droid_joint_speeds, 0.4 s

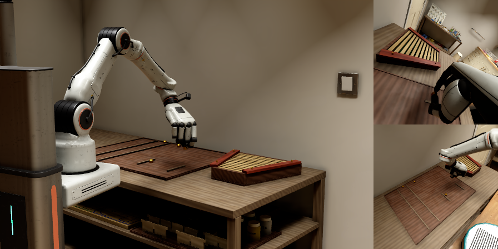R joints 1 38 86 -60 93 105, 626 -131 910, 0 0 -100, -49 -87 0, 2, tips 24 48 155, 26 80 157, 9 63 89, -14 60 80, -31 60 72. Torso joints 530. Base. Camera -1330 -1187 1414, 87 47 -18, 47 -88 0

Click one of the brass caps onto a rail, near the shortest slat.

[0.42, 0.08, -0.15, 0.01, 0.21, 0.01, 1.00, 0.000, 0.000, 0.000, 0.000, 0.000, 0.000, 0.000, 0.000, 0.000, 0.000, 0.000, 0.000, 0.000, 0.000, 0.000, 0.000, 0.000, 0.000, 0.000]
